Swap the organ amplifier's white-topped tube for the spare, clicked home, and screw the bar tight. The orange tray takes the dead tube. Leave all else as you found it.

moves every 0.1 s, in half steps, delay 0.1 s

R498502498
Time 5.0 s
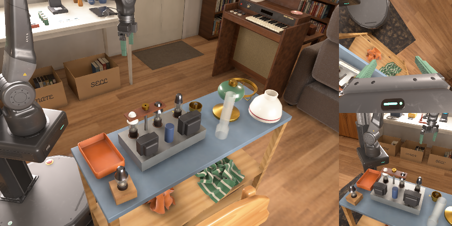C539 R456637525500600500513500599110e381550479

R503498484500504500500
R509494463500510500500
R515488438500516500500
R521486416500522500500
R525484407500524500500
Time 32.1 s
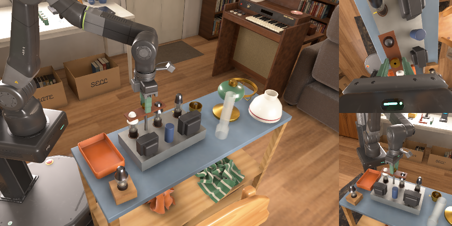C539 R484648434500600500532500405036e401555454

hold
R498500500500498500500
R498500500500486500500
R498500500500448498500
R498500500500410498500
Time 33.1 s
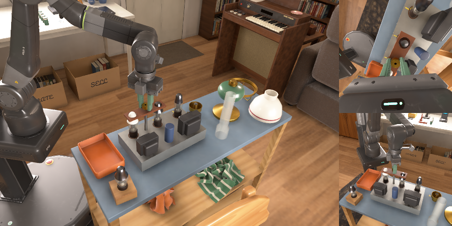C539 R484648434500600500596500470024e401554454

R498498498500392498500
R500498498500392500500
R500498498500392500500
R500498498500390498500
R500498498500390498500
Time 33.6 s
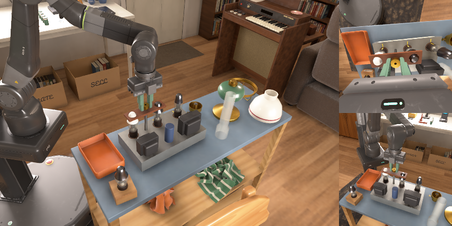C539 R483648434499600500574500567024e401555454

R500498500500392498500
R500498500500392498500
R500498500500392498500
R500498500500392498500
R500496500500392498500
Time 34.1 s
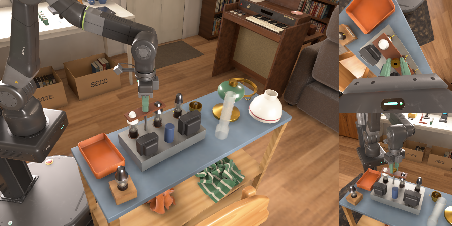C539 R483648434500600500479500598024e401554454

R500496500502392498500
R500496500502392498500
R500496500500392498500
R500496500500390500500
R500496500500390500500
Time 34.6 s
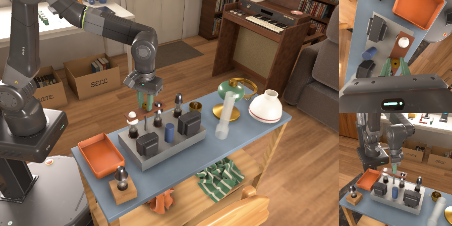C539 R484648434500600500405500531024e401554454

R500496500500392498500
R500496500500392498500
R500496500500392500500
R500496500500392500500
R498496500502392498500
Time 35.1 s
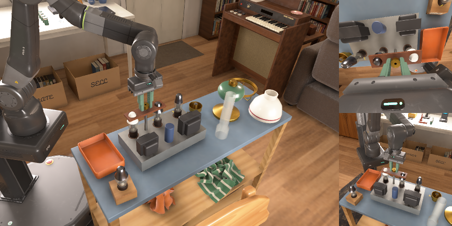C539 R484648434500600500425500434024e401554454

R498494500502400498500
R498494500500438500500
R498496500500478500500
hold
hold
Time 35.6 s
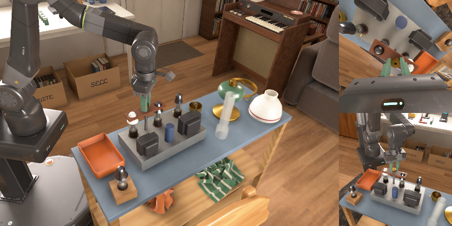C539 R484648434500600500475500403024e401554454

R498500500
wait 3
R498498500500502500512
R498496500
R498496500500506500500
R498498500500516500500
R498502500500550500500
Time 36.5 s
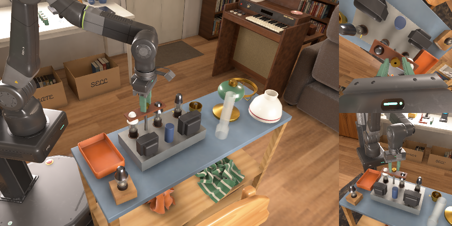C539 R484647434500600500471500404036e401554454

R498502502500586500500
R498502502500604500500
R498502500500606500500
R498502500500606500500
R498502500500608500500
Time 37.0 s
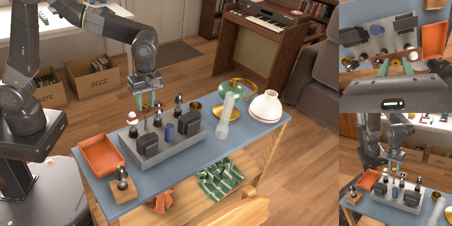C539 R484647434500600500409500459036e401554454

R498502502500608500500
R498500500500606500500
R498500500500606500500
R498502500500606500500
R498502502500606500500
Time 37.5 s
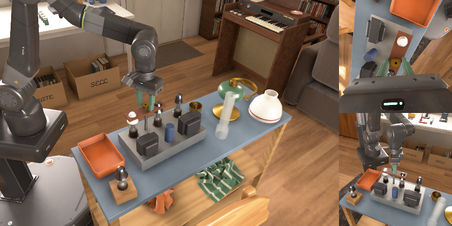C539 R484648434500600500418500557036e401554454

R498502502500608500500
R498502500500608500500
R498502500500606500500
R498502500502606500500
R498502500502606500500
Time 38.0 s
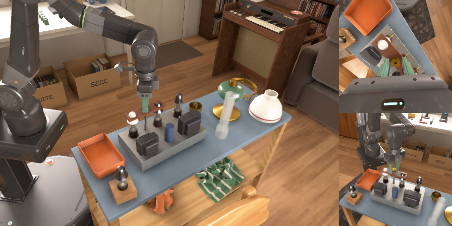C539 R484648434500600500507500600036e401554454

R498500500500606500500
R498500500500606500500
R498502502500608500500
R498502500500608500500
R498502500500606500500
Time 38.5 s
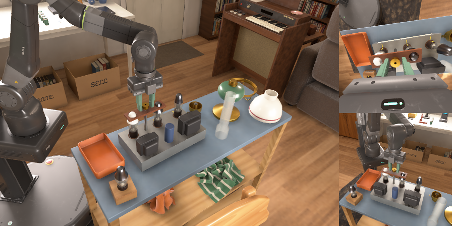C539 R484648434500600500589500546036e401554454

R498502500500606500500
R498502502500606500500
R498502502500598500464
R498500500500560500500
hold
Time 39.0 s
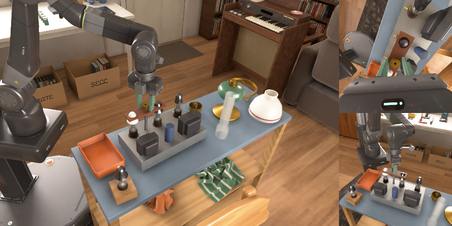C539 R484648434500600500589500454036e401554454

R498502500500498500500
R498502500500486500500
R500502500500450500500
R500500500500412498500
R500500500500394498500
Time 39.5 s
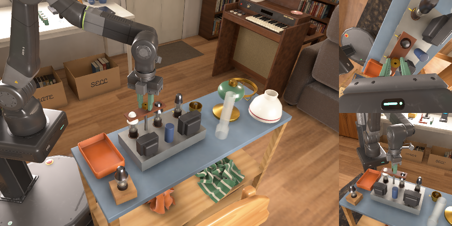C539 R484648434500600500597500476026e401554454

R500500500500392500500
R500500500500392500500
R500500500500392498500
R500500500500392498500
R500500500500392498500
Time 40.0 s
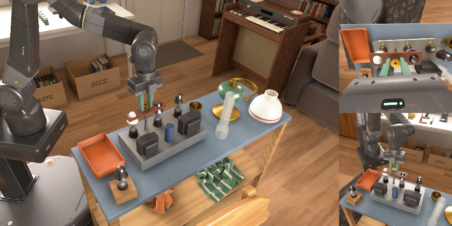C539 R484648434500600500570500571026e401554454

R500500500500394498500
R500500500500394498500
R500498500500392498500
R500498500500392498500
R500498500500394500500
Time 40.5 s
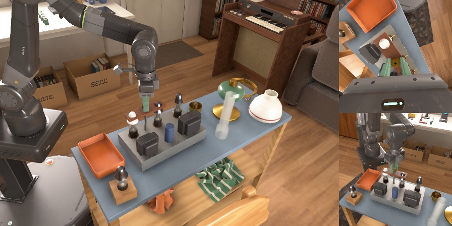C539 R484648434500600500475500597026e401554454

R500498500500394500500
R500498500500392498500
R500498500502392498500
R500498500502392498500
R500498500500394498500
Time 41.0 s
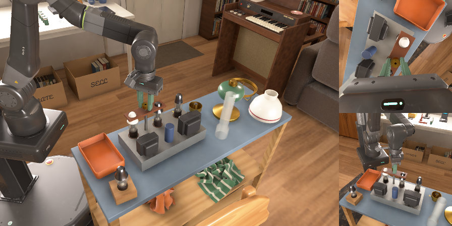C539 R484648434500600501404500529026e401554454

R500498500500394500500
R500498500500392498500
R498498500500392498500
R498498500500394498500
R498500500500394498500
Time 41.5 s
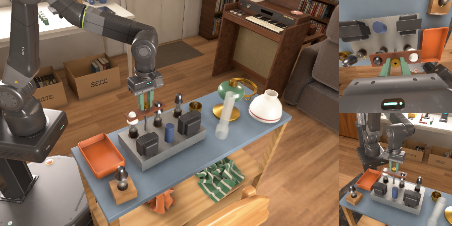C539 R484647434500600501426500433026e401554454

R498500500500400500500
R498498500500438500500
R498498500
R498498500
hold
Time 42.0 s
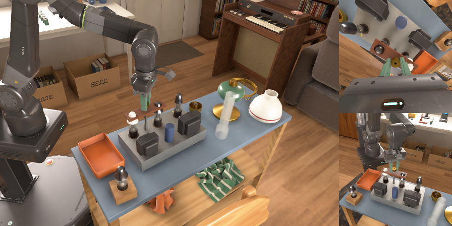C539 R484647434500600501475501403026e401554454

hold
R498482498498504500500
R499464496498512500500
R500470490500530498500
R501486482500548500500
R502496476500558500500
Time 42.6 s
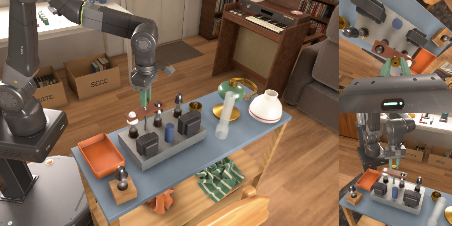C539 R484641433500600500464500407027e399553454

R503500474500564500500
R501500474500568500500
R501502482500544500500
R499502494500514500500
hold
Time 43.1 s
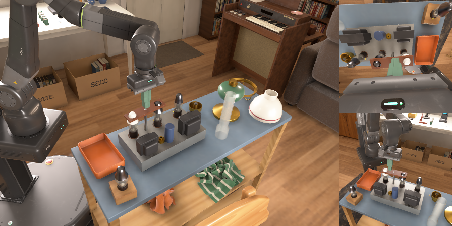C539 R485641426500600500421500439000e400554451

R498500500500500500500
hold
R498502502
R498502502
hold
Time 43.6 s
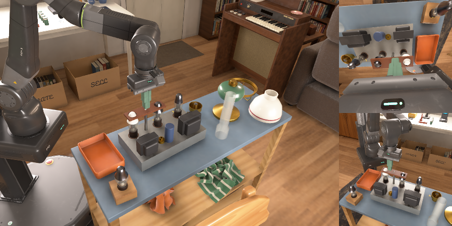C539 R485641426500600500420500440000e401554451

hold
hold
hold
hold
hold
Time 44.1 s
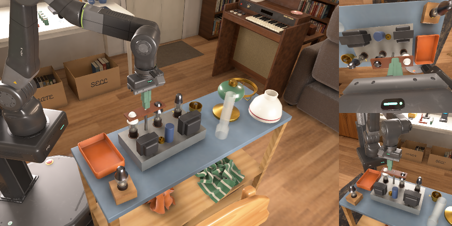C539 R485641426500600500420500440000e401554451

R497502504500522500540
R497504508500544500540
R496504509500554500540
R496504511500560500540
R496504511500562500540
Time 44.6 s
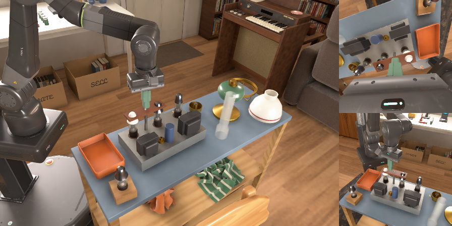C539 R485641427500600501407500464002e400554452

R496506511498562500536
R496506511498562500500
R496504511500564500500
R498504510500564500500
R498504512500562500500
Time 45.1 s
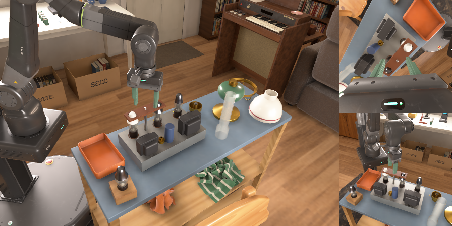C539 R484642430500600500403500523060e400554453

R496504511500562498500
R496504511500562498500
R496504509500554500500
R497504508500544500500
R497504504500524500500
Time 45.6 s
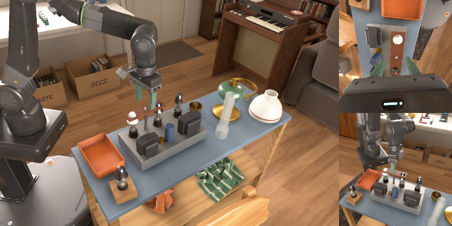C539 R484643433500600500431500573060e399554454

hold
hold
R498500500500500500500
hold
R498504500500500500496
R498518500
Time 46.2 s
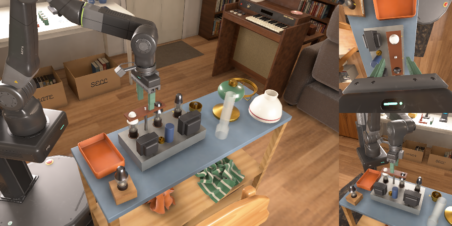C539 R484643434500600500440500580060e399554454

R498534502
R498540502
R498536500
R498520500
R498506500
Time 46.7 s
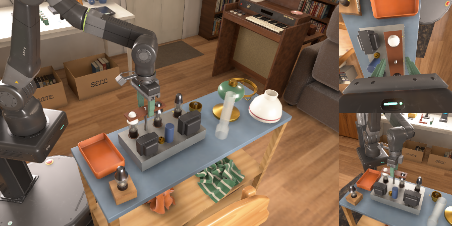C539 R484652434500600500440500580056e402555454

hold
R498502500500500500482
hold
hold
hold
hold
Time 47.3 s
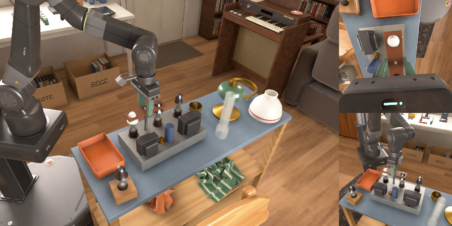C539 R484652434500600500440500580042e402555454

hold
R498500500500500500494
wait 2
R498486502
R498468502
R504458501
R516460501
R550476505
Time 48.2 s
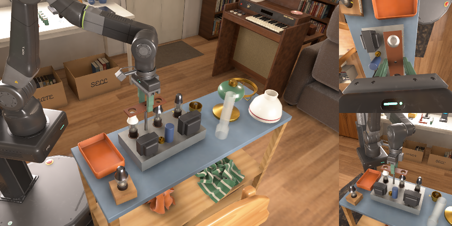C539 R484646434500600500440500580042e400554454

R584494509
R602502510
R606502511
R606500511
R602506510
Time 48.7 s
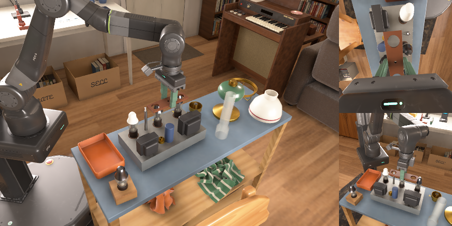C539 R507643436499600500440500580042e419565455

R578532508
R550556505
R524556502
R506546501
R496534499
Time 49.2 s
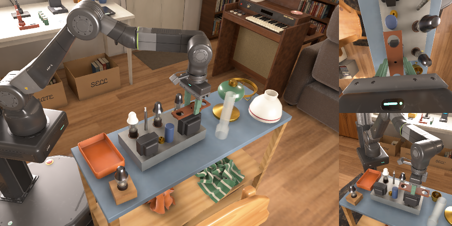C539 R526652437499600500440500580042e436580455

R496524499500500500514
R498514500
hold
hold
hold
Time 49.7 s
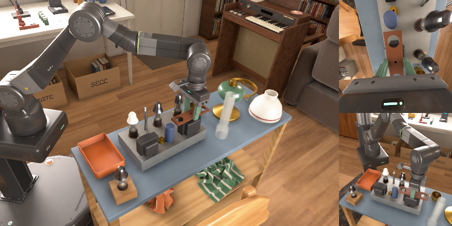C539 R526658437500600500440500580042e437581455

hold
hold
hold
R496478499
R491460494500502498478
R471466479500508498500
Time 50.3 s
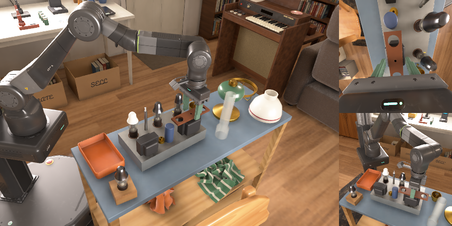C539 R526654437500600500440500580056e436581455

R448484462500514500500
R430496449500520500500
R421504443500522500500
R421508441502522500500
R428512449504520503500
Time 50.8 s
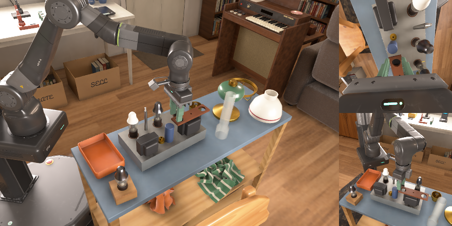C539 R509651425500600500454500589034e424569450

R447522464505514505500
R471528483509508506500
R487520494
hold
R498500502500500500500
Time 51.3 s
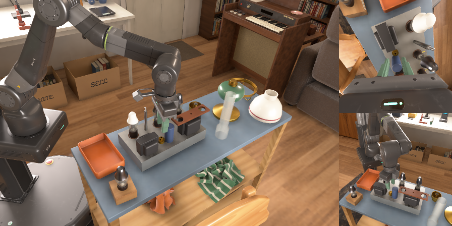C539 R499656418498600506463494593034e419566445

R498500502
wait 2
R498520502
R498540500
R500548500
R498546502
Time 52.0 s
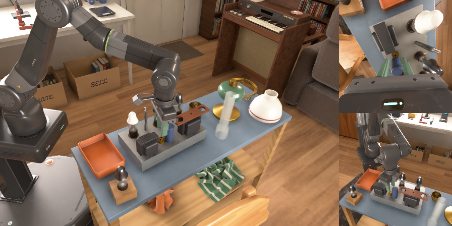C539 R499662418497600506463494593034e421567445

R498538502
R498526502
R498514502
hold
hold
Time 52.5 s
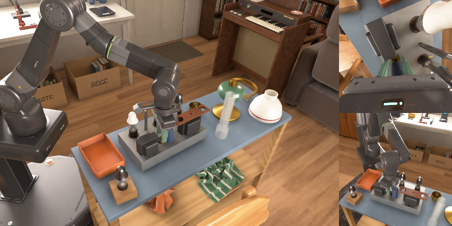C539 R499669419498600506463494593034e423569445

R498502500
R498506500
R498510502
R498512502
R498512502
R498512500
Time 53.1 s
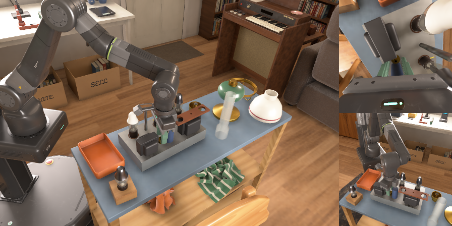C539 R499671419498600506463494593034e424570445

R498512502
R500510502
R500506502
R498504500
hold
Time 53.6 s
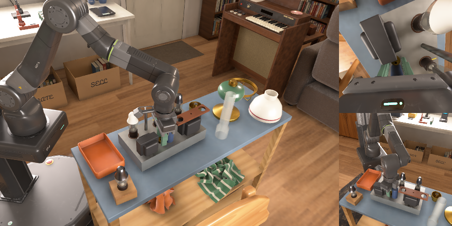C539 R499674419498600506463494593034e425571445

hold
R498500502500500500466
hold
hold
hold
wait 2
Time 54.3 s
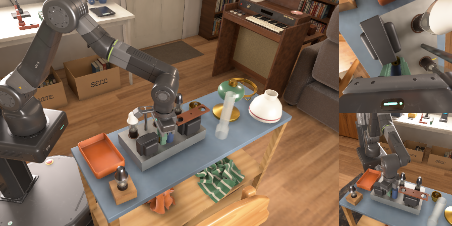C539 R499674419498600506463494593024e425570445

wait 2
R496484497
R496464497
R496448497496502497500
R494442497494502497500
R493436495495502491500
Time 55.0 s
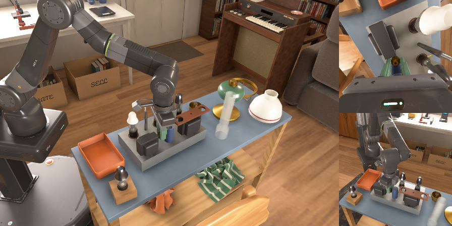C539 R498665418499600504463496593024e422568445

R491436494499504484500
R486450489505506472500
R484468487511506463500
R482482485515506460500
R482490485515506460500
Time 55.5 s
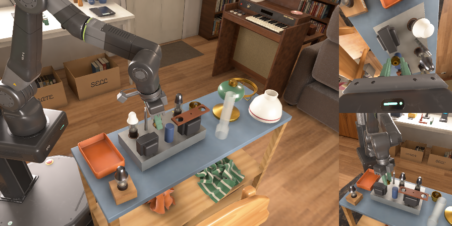C539 R496652416523597508467500594024e407558445

R482496485513504460500
R482498487513504460500
R480500486513504460500
R480502486514506458500
R482504487514506458500
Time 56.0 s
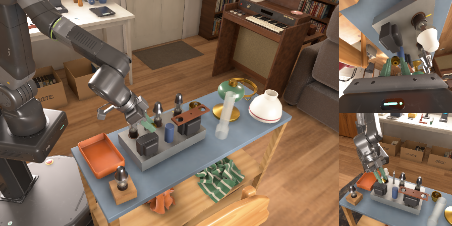C539 R491651411559579517472500596024e392552442

R482506487511504459500
R484508489511504459500
R485510491512504457500
R487508492512504457500
R491508494512504457500
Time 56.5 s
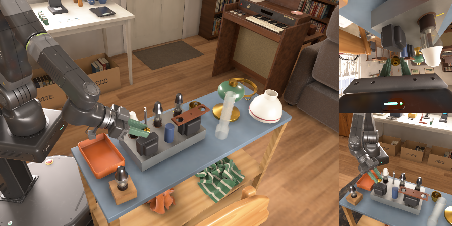C539 R486653408585548520477500597024e388552434

R496506497510504457500
R498504498507504461500
R498508500505502474500
R500512502502500488500
R499514504
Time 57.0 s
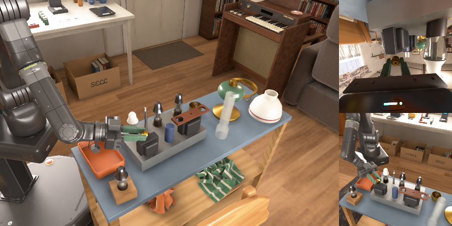C539 R486654406596519519481500598024e395559419

R497516504500500498514
hold
hold
hold
hold
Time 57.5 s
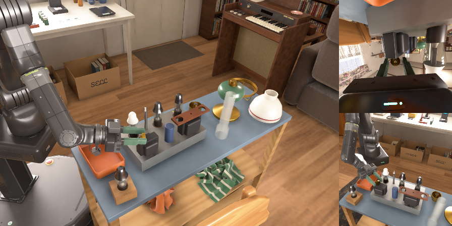C539 R486657407597517519481500598038e398561417

R500502502
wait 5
R499502504
hold
hold
hold
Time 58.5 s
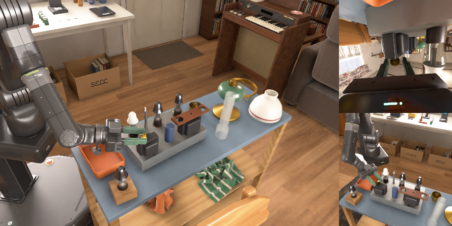C539 R486657407597517519481500598038e398561417

R500496502497500516500
R499494504494500533500
R497494504491500541500
R498502502490500545500
R500502500490500547500
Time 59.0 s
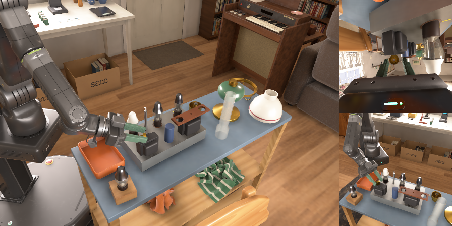C539 R486656407589541518480500598038e392555427

R500502500490500547500
R500502500490502545500
R500502500490502545500
R500504502490500547500
R500504502490500547500
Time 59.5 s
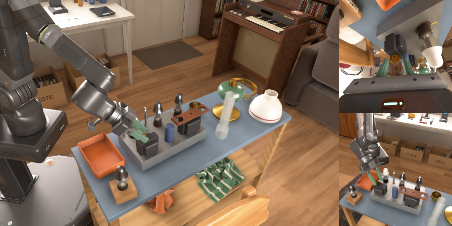C539 R486656407563576513480499598038e390551439

R498506502490502547500
R498506502490502547500
R496504499488500547500
R496504499490500547500
R496504499490500547500
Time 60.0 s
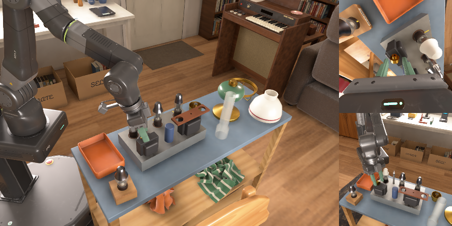C539 R486656407524597505481500598038e399555443

R496504499490500545500
R496502501490500545500
R496502501490500545500
R498508502493500539500
R498512502494500532500
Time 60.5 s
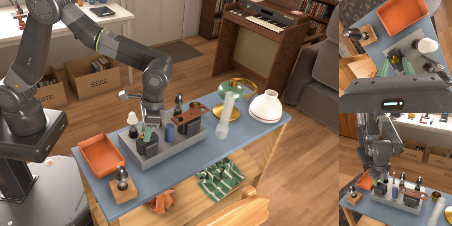C539 R485657407481598496481500598038e416564443

R496508499497500518500
R498502502499500506500
hold
R498502502
R498502500500500500462
hold
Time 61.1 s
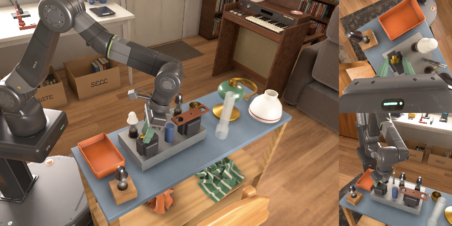C539 R485658407469595494481500598038e423569443

hold
hold
hold
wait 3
R500492502502500488500
R500482502504500476500
